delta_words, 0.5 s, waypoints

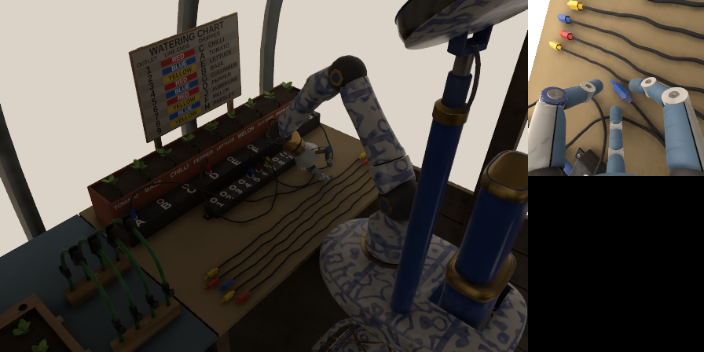R 189 993 1293, 60 77 21, -59 61 -53, 40, tips 0 -28 147, 24 14 147, -24 14 147. Base. Camera 1037, -1 62 79, 100 1 0

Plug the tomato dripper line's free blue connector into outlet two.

R right 5 down 24 away 6 cw 3 close 19t500510500i491495500m509494500 B500500500
